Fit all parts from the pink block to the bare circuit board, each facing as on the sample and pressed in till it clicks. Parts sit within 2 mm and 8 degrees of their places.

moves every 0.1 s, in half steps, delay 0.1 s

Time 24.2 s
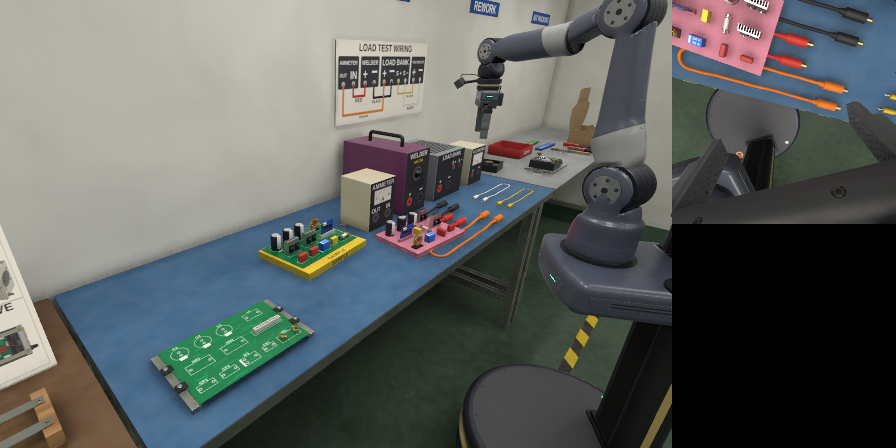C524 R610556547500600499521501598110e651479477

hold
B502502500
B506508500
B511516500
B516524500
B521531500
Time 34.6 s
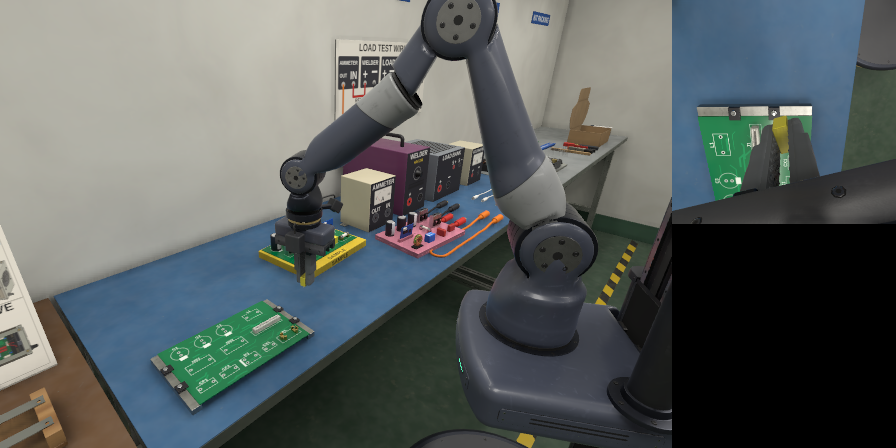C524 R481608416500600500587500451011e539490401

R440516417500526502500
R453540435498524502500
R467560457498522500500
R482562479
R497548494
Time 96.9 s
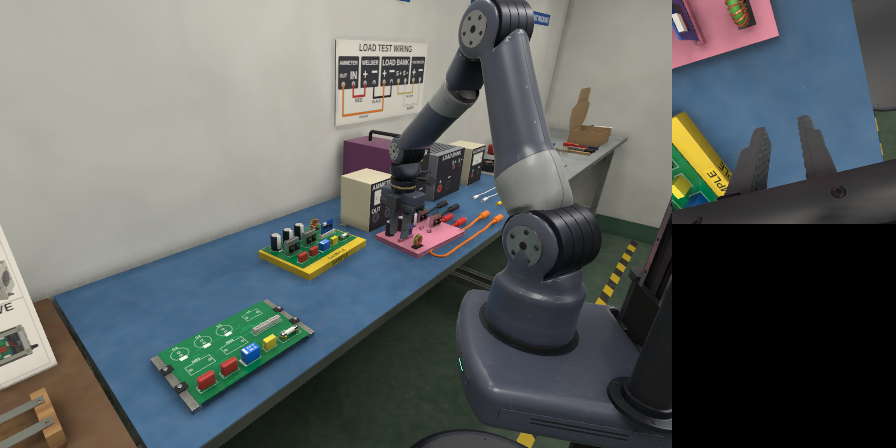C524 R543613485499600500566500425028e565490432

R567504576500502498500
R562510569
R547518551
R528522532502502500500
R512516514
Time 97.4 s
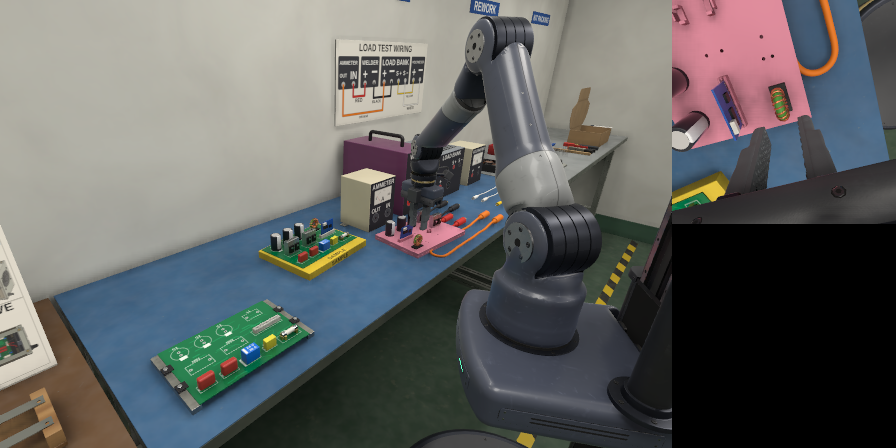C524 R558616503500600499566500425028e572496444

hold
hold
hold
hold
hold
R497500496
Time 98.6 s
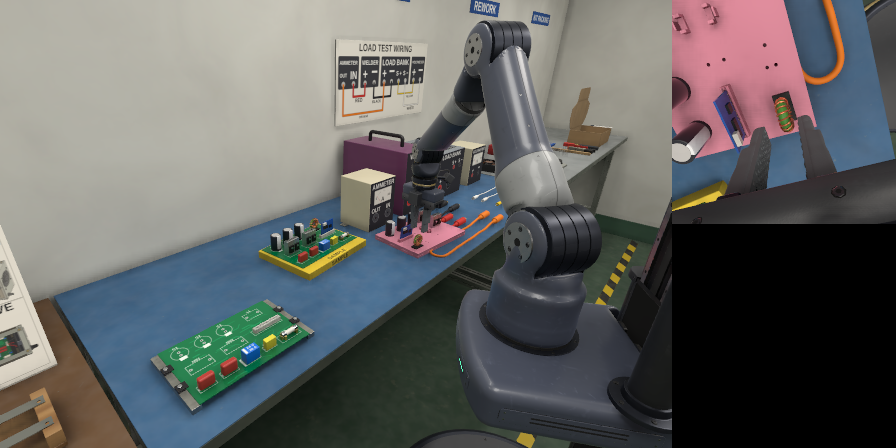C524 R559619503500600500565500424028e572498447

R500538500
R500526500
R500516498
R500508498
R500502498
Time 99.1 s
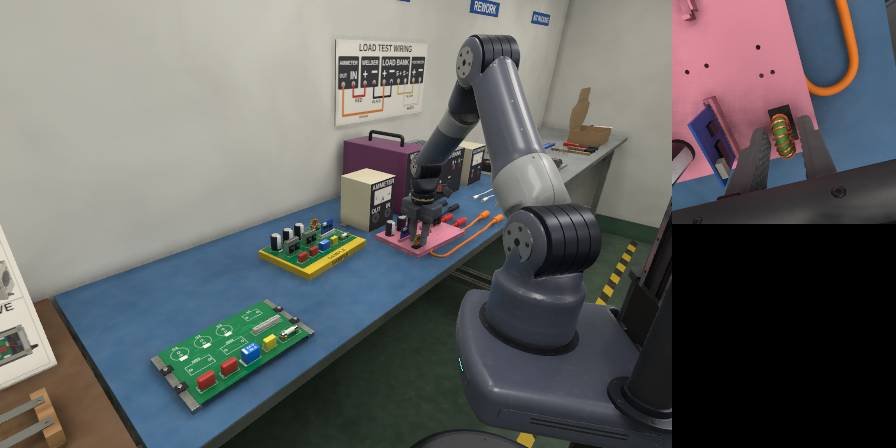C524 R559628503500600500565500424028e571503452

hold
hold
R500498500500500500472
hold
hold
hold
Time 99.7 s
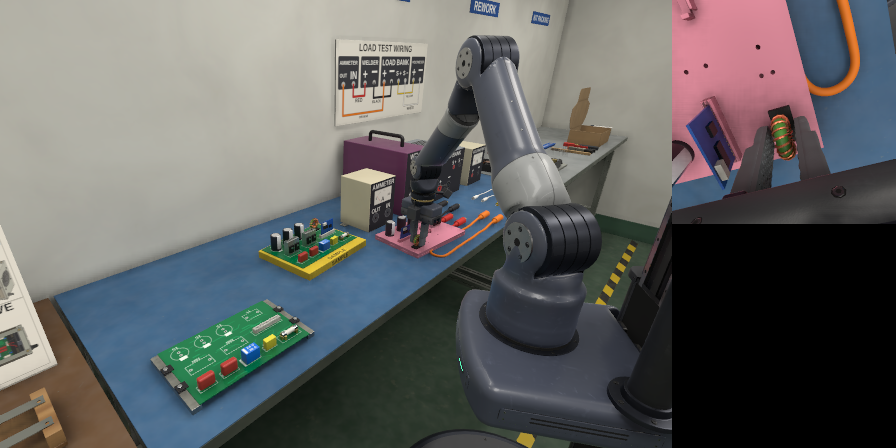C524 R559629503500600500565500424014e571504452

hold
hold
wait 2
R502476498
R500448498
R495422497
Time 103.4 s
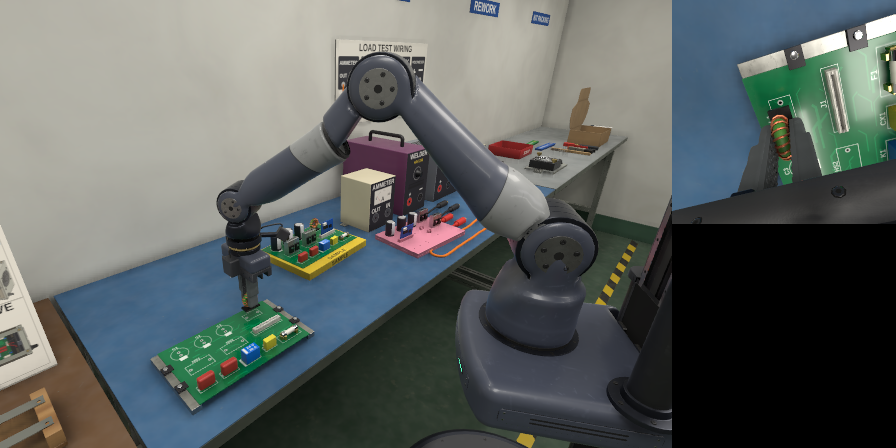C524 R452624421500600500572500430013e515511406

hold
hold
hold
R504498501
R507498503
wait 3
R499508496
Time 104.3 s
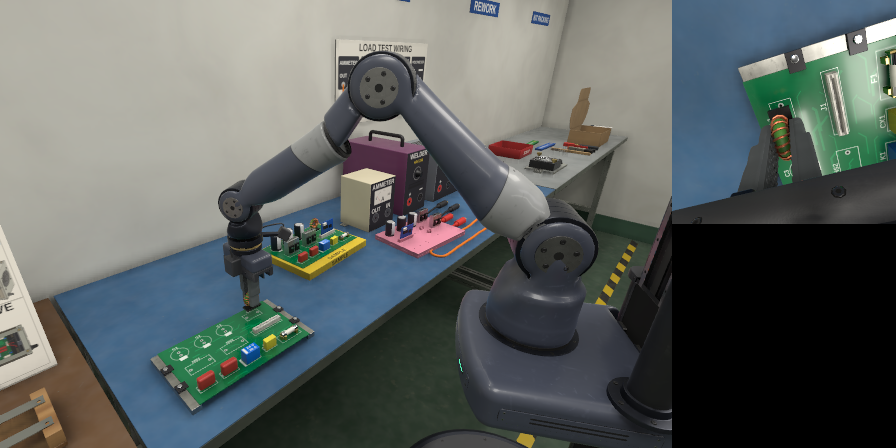C524 R453624422501600500572500430013e516511406

R497518494
R497520496
R500514502
R507506507
R512504510
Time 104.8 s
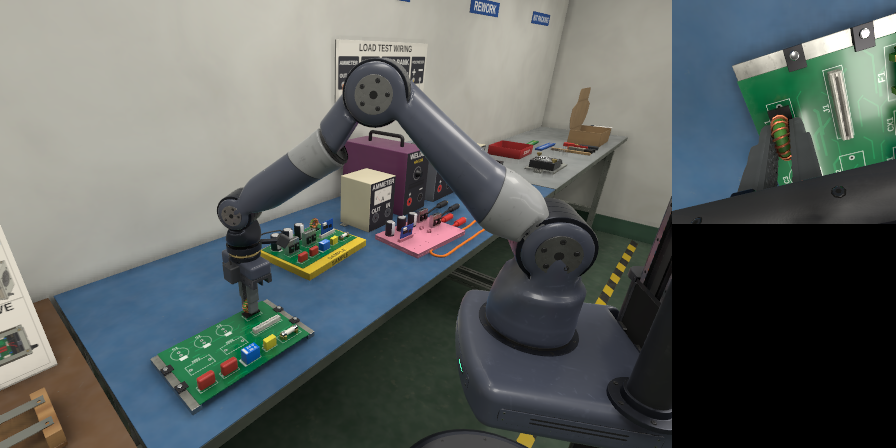C524 R452628421500600500572500430013e514513406

R507510505
R502514500
R502520500
R500524498
R502526500
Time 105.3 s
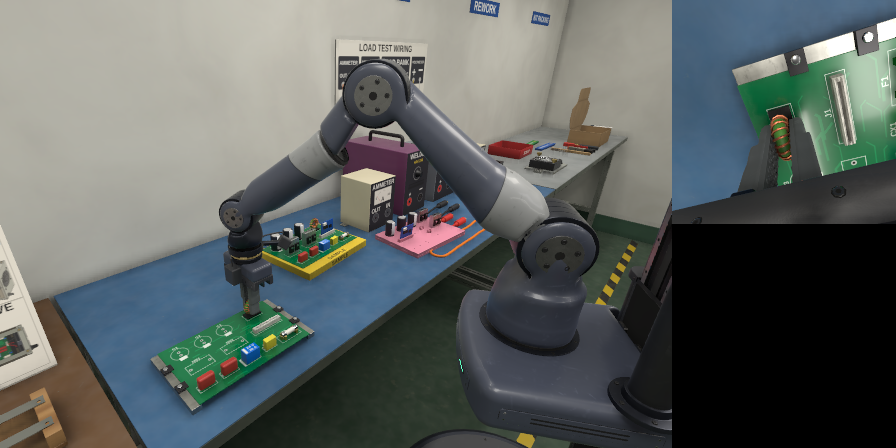C524 R453629422500600500572500430013e513514407

hold
hold
R502510500
R502496500
R502494500
hold
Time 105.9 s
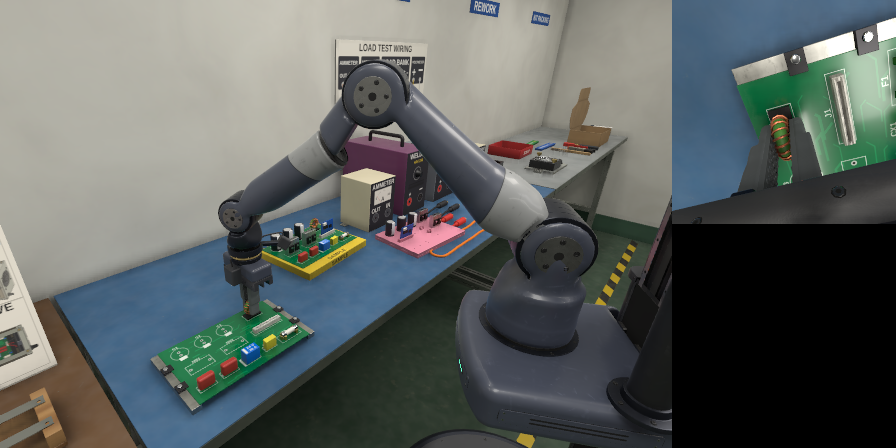C524 R452629422501600500572500430013e513514407

hold
R502494500500500502511
hold
hold
hold
hold
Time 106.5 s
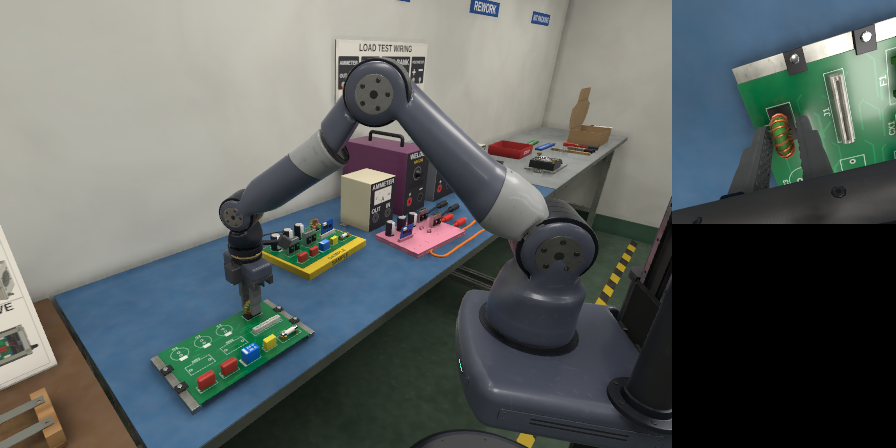C524 R452629421500600500572500430024e514513407

hold
R502468502
R505438503
R524428520
R545438541
R562458559500502500500
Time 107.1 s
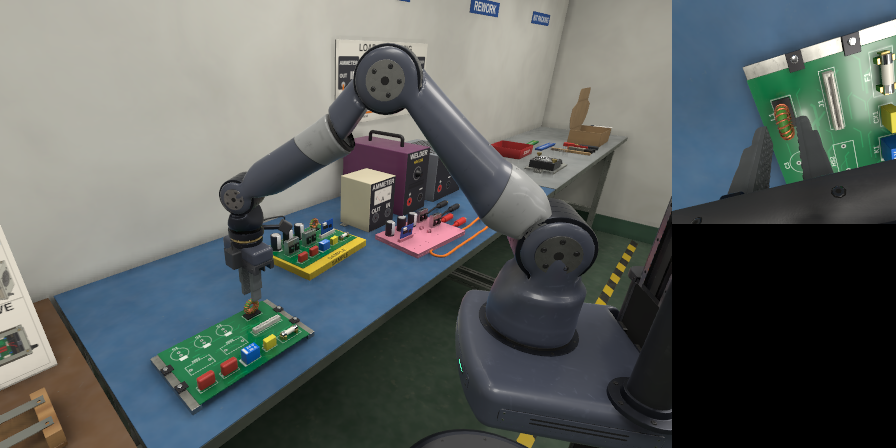C524 R454618423500600500572500430024e519507407

R574480571
R579494574500502500500
R581496574
R579498572500502498500
R579500572500502498500
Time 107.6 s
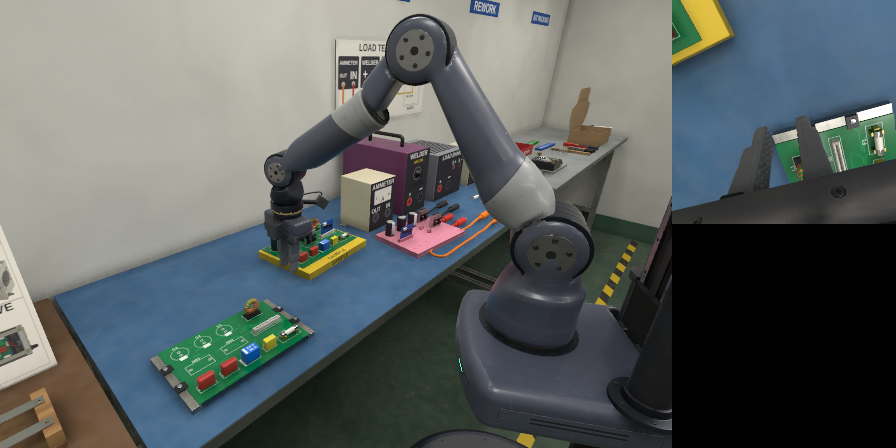C524 R476612444499600500571500429024e534497416

R579500574500502500500
R579498574502502500500
R579498572
R579500572502502500500
R577500573500504500500
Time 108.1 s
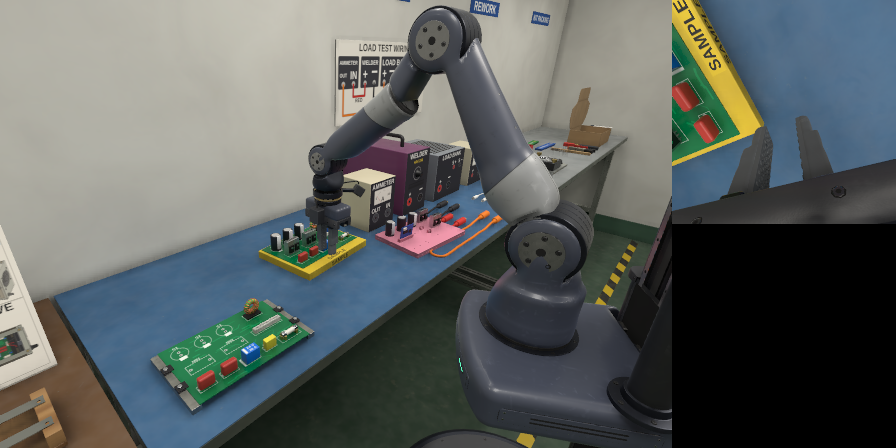C524 R495612462500600500569500428024e543495424

R579500574
R579498572
R579498572502502498500
R579500572
R579500572
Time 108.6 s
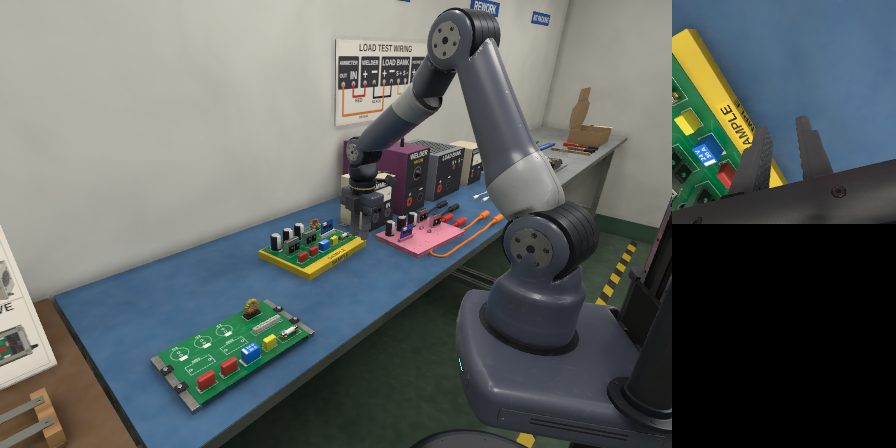C524 R517612482500600500568500426024e553495433

R576498571500502500500
R579498572
R579500572502502500500
R577502573
R574506567502502498500
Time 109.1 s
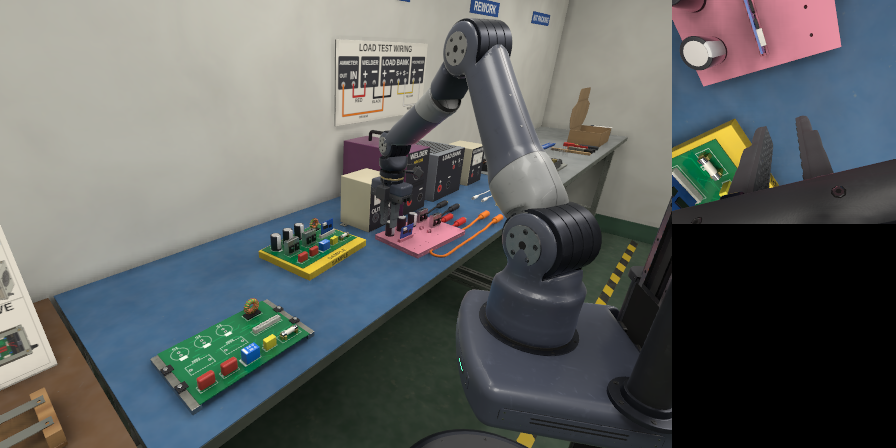C524 R538613502499600500567500425024e563498443

R567510560
R548518545500502500500
R529522528
R514514512
hold
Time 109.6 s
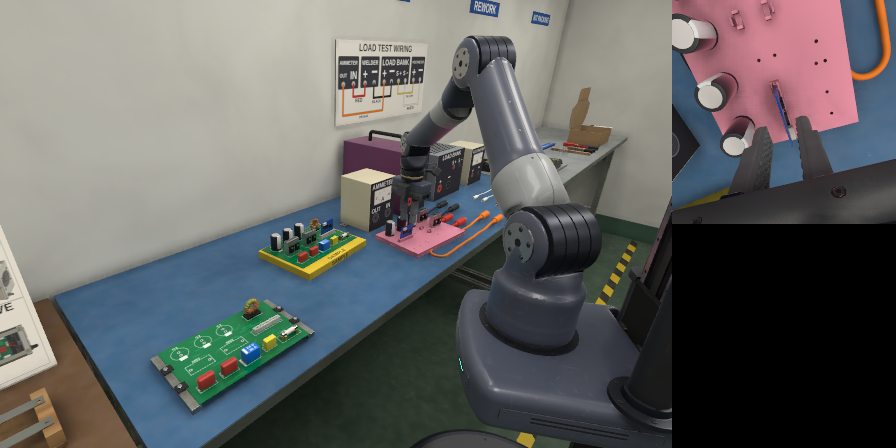C524 R553617516500600499566500424024e569504453

hold
hold
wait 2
R500500498
R497500496
hold
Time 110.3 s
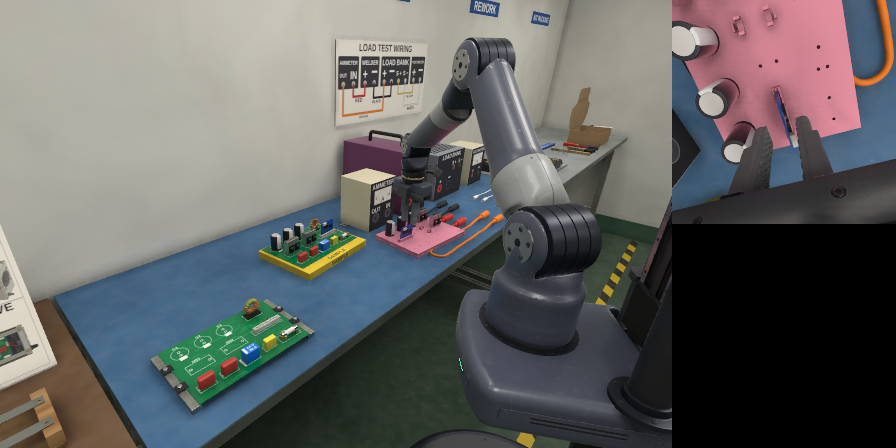C524 R554617516500600500566500424024e569504453

hold
hold
R502518498
R502536498
R500538500
R500532500
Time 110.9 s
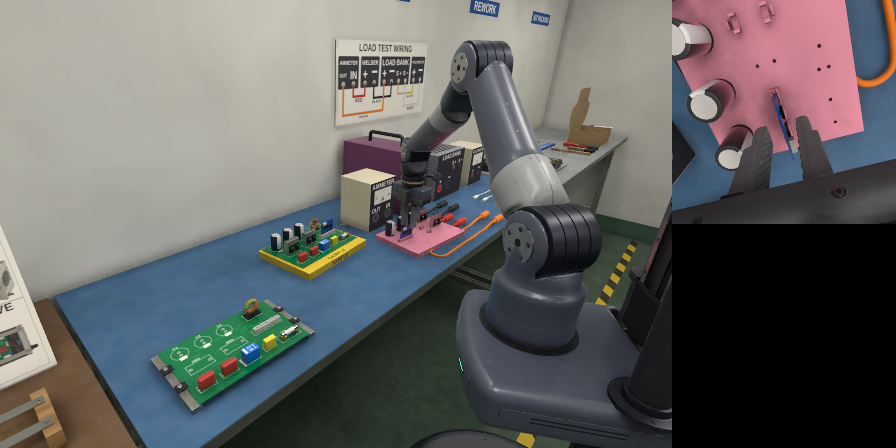C524 R554621516500600500566500424024e569506455

R500522498
R500512498
R500504500
hold
hold
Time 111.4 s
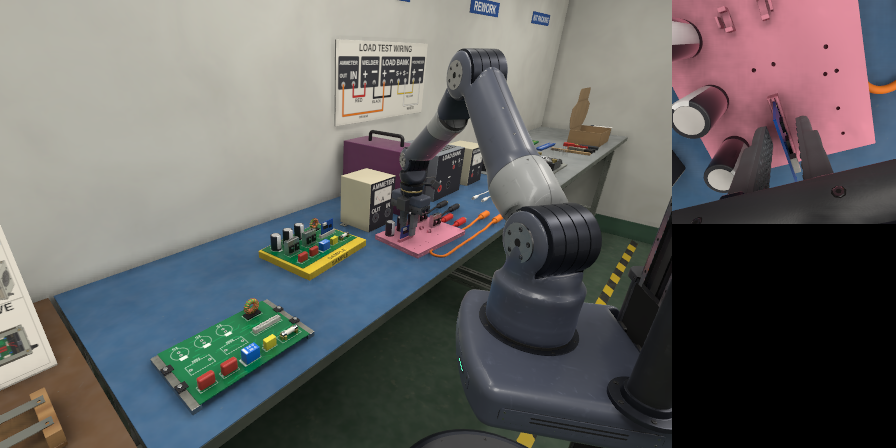C524 R554627516500600500566500424024e568509457

R500498498500500500476
hold
hold
hold
hold
R502500498
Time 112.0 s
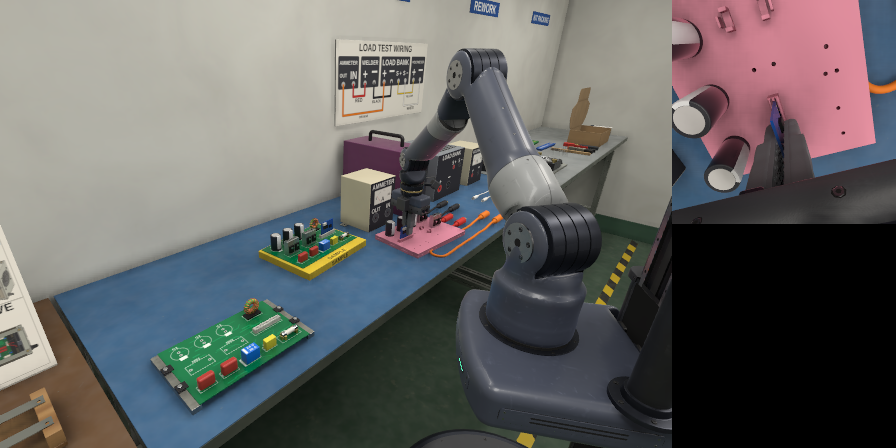C524 R553627516500600500565500424004e568509457

hold
hold
R502476498
R500448498
R495420493
R487412484
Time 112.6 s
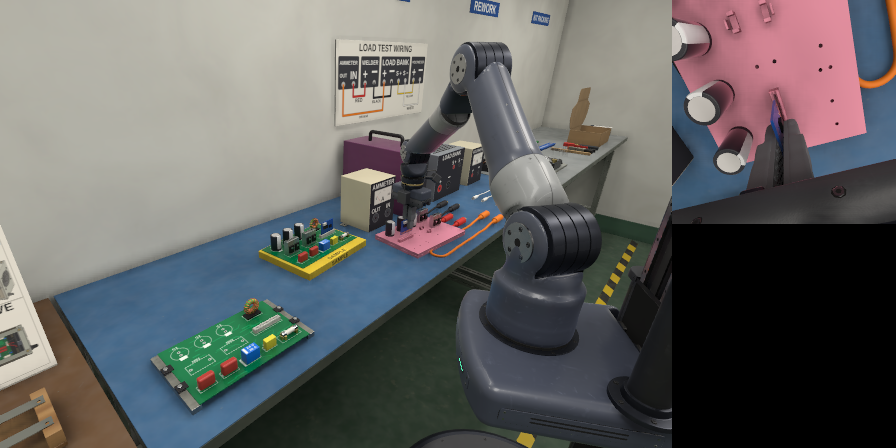C524 R553619516500600500565500424004e569506455

R465428457
R442456432500498500500
R432480420
R430492418500498500500
R428496419
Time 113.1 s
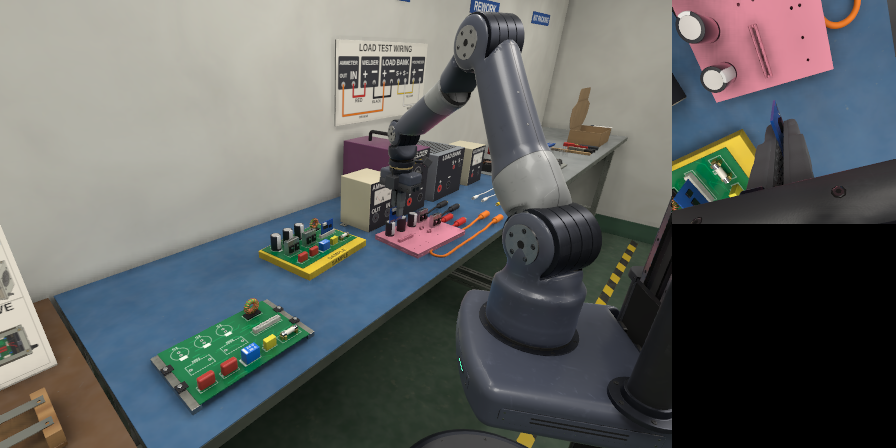C524 R540606501500600500566500425004e566495440

R428498417498498500500
R427500415
R430500418500498502500
R430500418
R430498416498498500500
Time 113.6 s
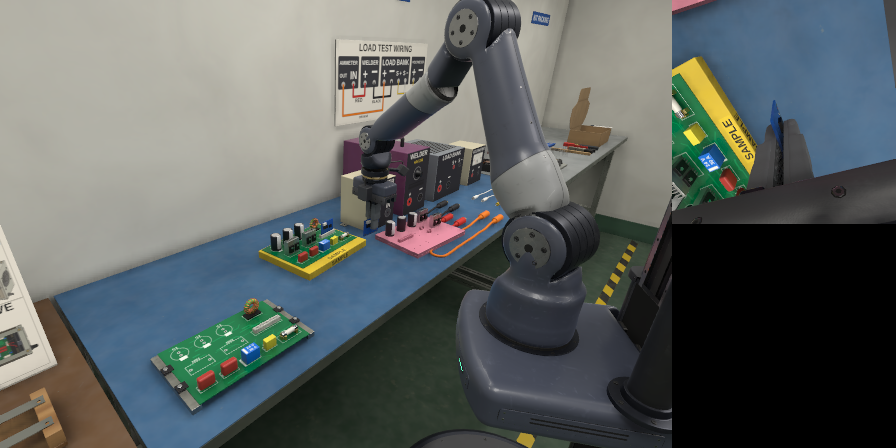C524 R520606478500600501568500426004e558490428

R430500416498498500500
R428500417
R430498418498498502500
R430498418
R430500418500498500500
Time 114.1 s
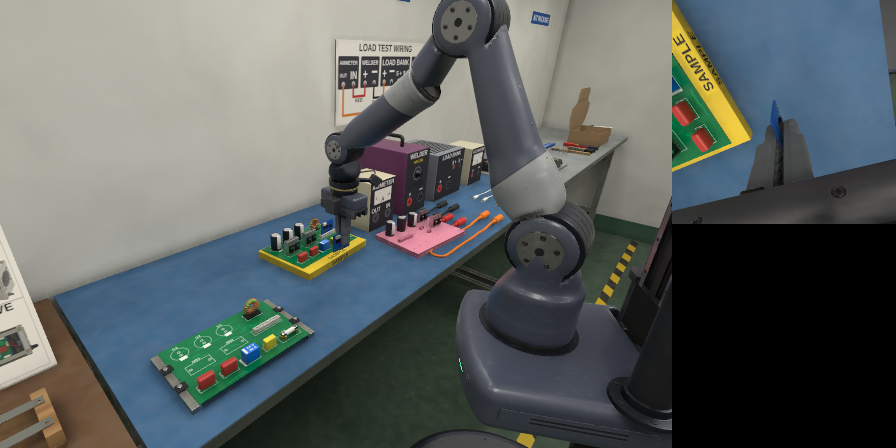C524 R501606455500600500569500427004e550489418

R430500418500498500500
R430498416498498502500
R430498418498498502500
R430500418
R430502418498498500500
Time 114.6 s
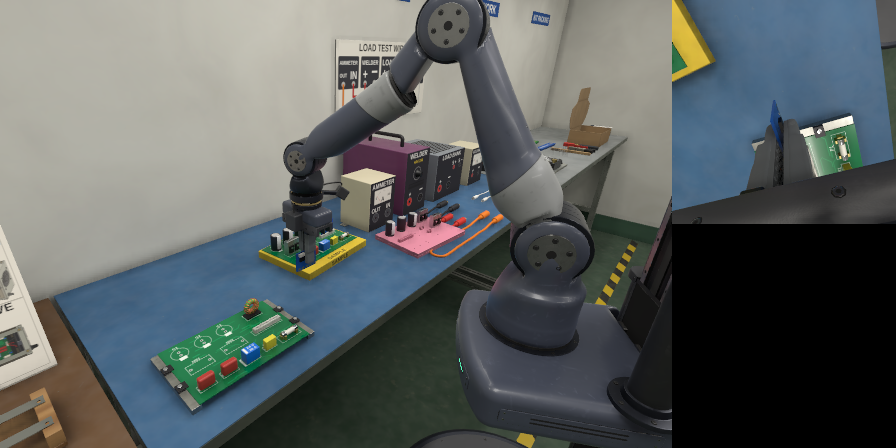C524 R481605433500600501570500429004e541491409

R430508418
R435520424500498500500
R452544441
R470564462498498502500
R485564484
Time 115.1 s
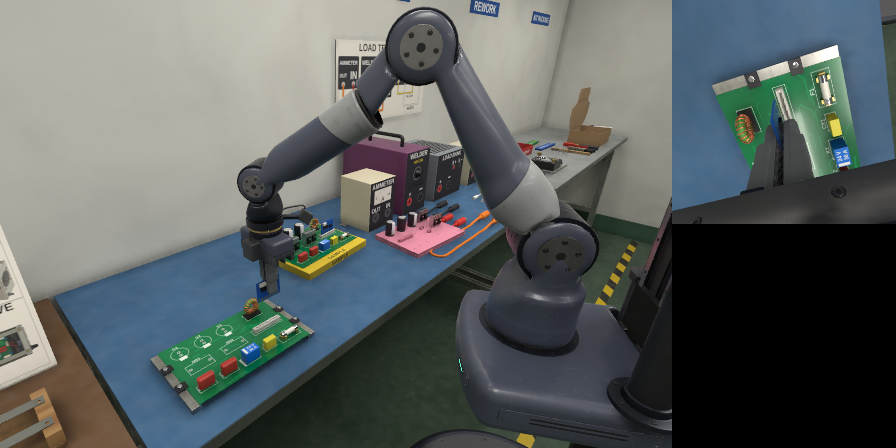C524 R464613414501600500571500430004e528498401

R497550496
R502526500
R502506502
hold
hold
hold
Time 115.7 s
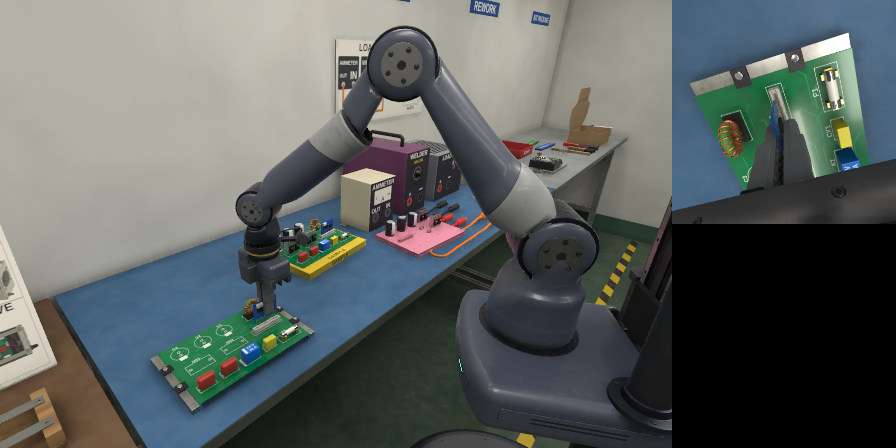C524 R463622412500600500571500430004e522503401

hold
R502498502
R504498501
hold
R502498502
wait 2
R502508500
R502518500
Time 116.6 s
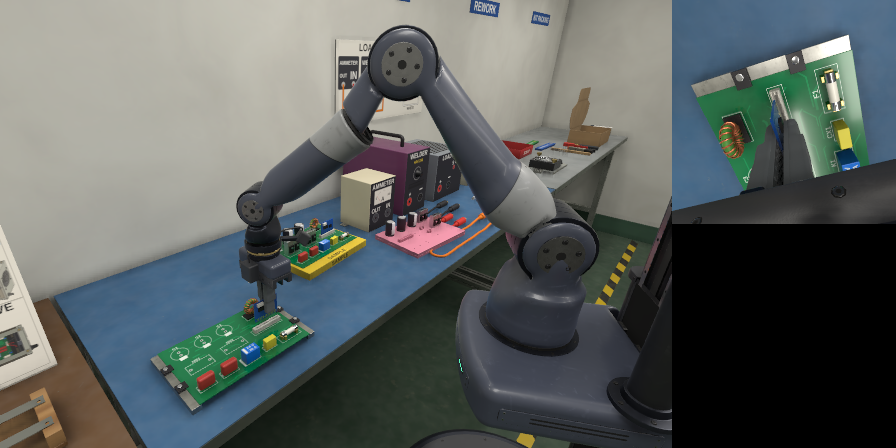C524 R463622413500600500571500430004e522503402

R502520500
R502518502
R502516502
R502516502
R502518500
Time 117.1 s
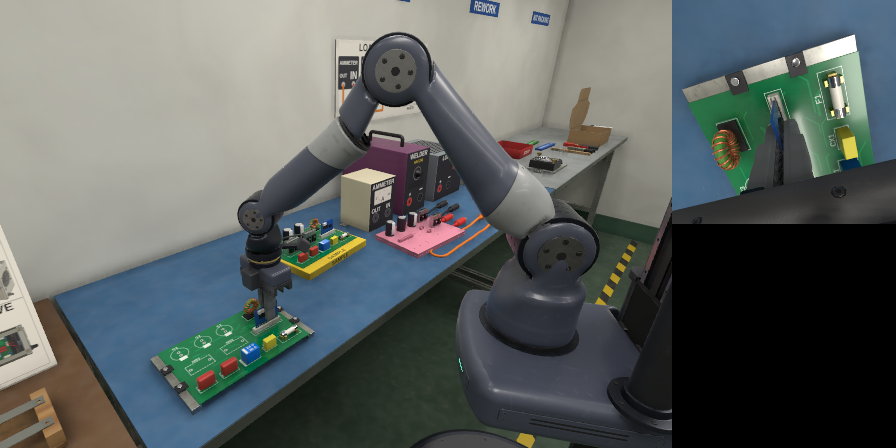C524 R463626413500600500571500430004e520505402

R502518500
hold
R502516502
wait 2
R502506502
R502496500
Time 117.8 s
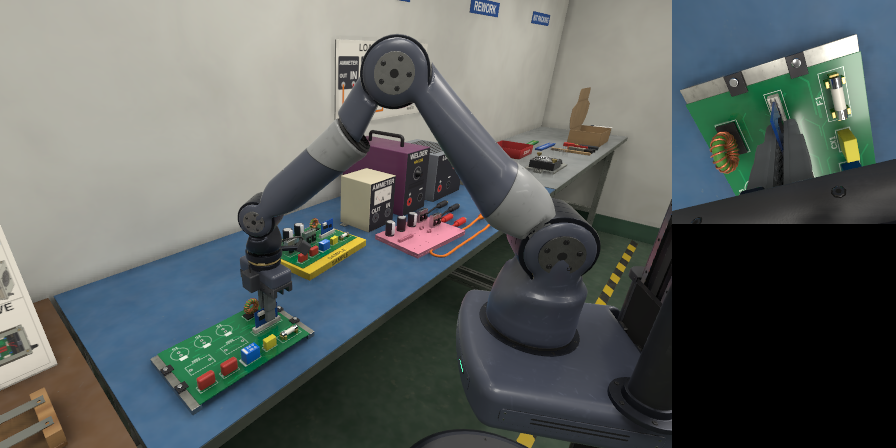C524 R463627413500600500571500430004e519506402

hold
R502494502
hold
hold
R502494502500500500527
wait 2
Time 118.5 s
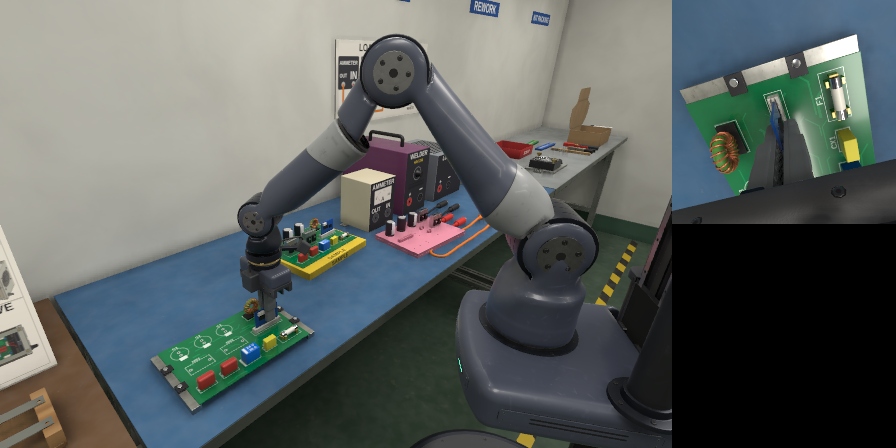C524 R463627413500600500571500430005e519506402

hold
hold
hold
R502500500
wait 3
R502468500
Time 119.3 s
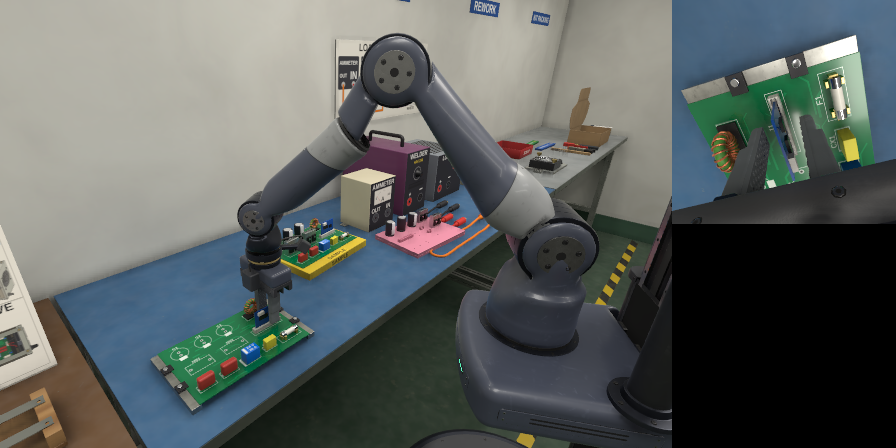C524 R463627413500600500571500430031e520506402

R507440505
R527436530
R552450556
R567468572500502500500
R571486577
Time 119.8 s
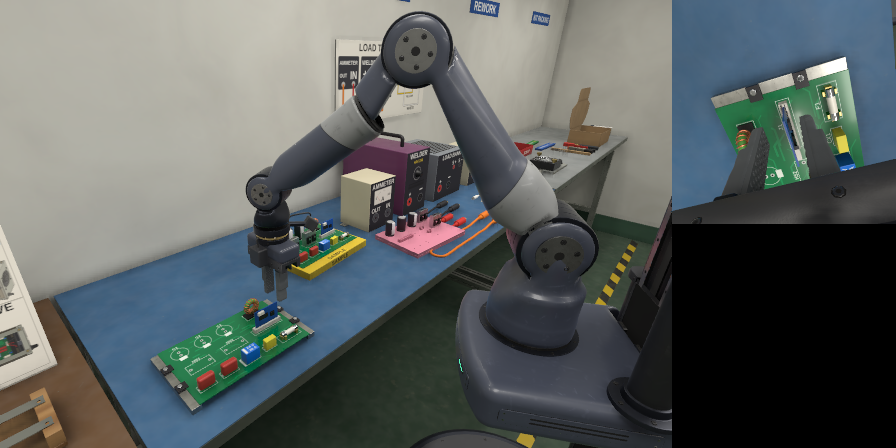C524 R469615419500600500571500430031e529498404

R574496579502502500500
R574498579
R574498579
R572498579500502500500
R571500577
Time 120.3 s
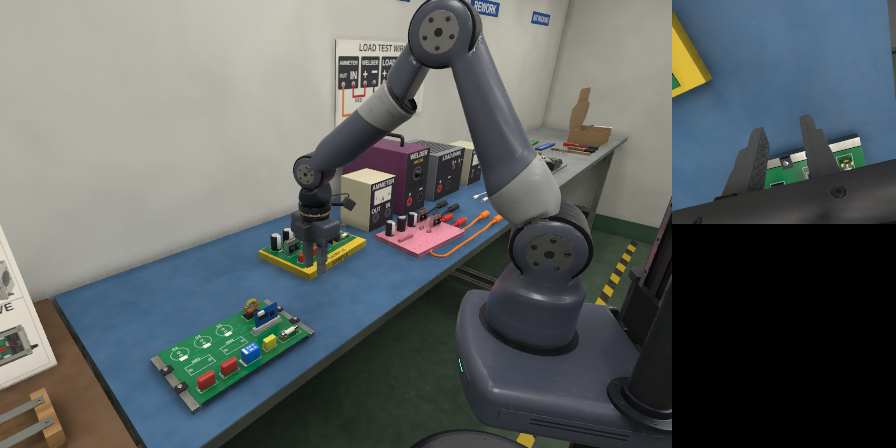C524 R489613440500600500571500429031e540492413

R571500577
R571498577502502498500
R574500579
R573500577
R574500579500502500500
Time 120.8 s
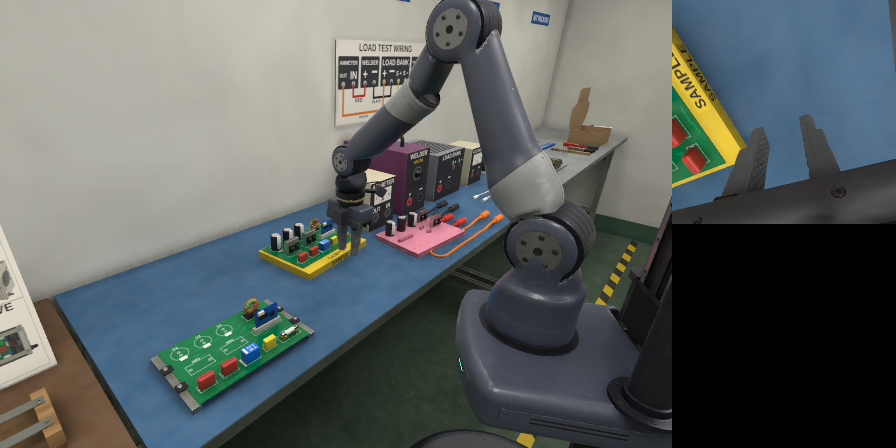C524 R508613462500600500569500428031e549491423

R573498577
R571498577502502498500
R572498579
R571500577
R571500575500502500500
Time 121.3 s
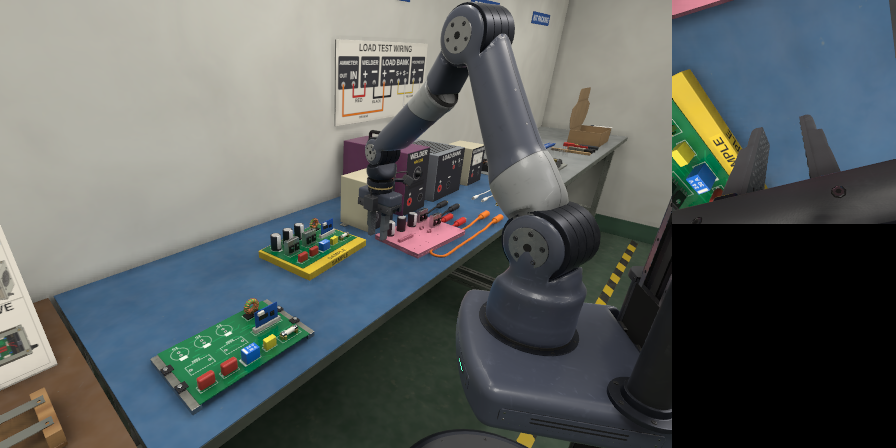C524 R528613483500600500568500427031e558493433

R571500577
R573500577502502500500
R571498577
R571498577
R571498577502502498500
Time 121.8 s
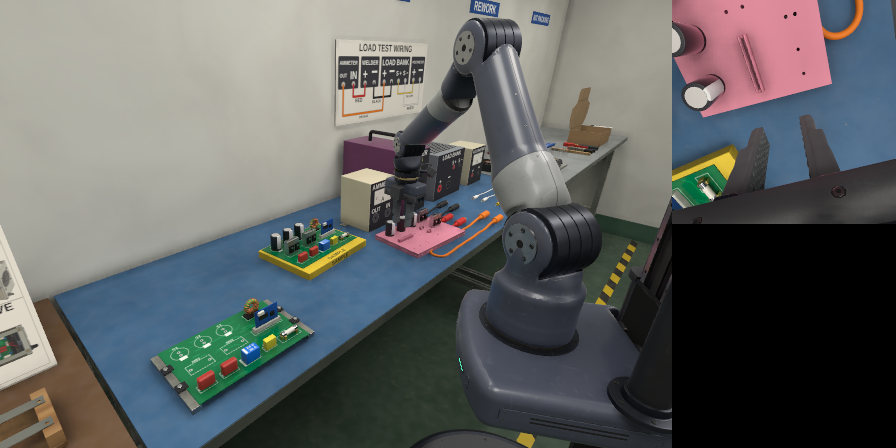C524 R548613504500600500567500426031e567498445

R571500575
R571500575500502500500
R571500575500502500500
R571500575
R569506572
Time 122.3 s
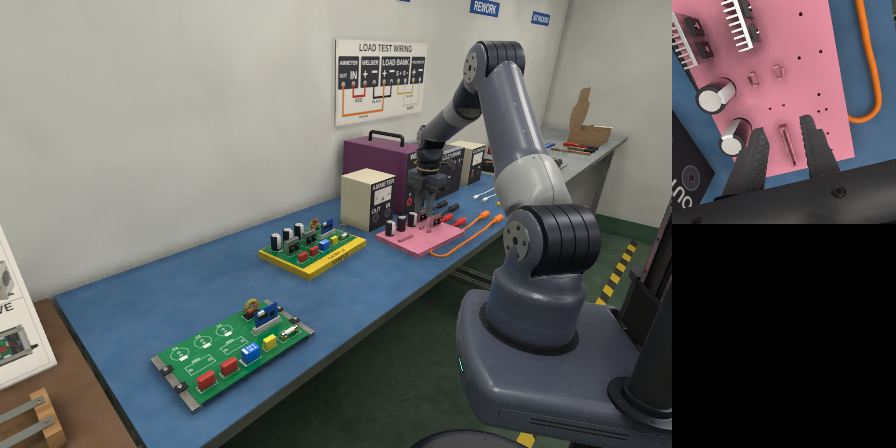C524 R570613528500600499566500425031e578509459

R559512563502502500500
R544520547
R527522528
R512514512
hold
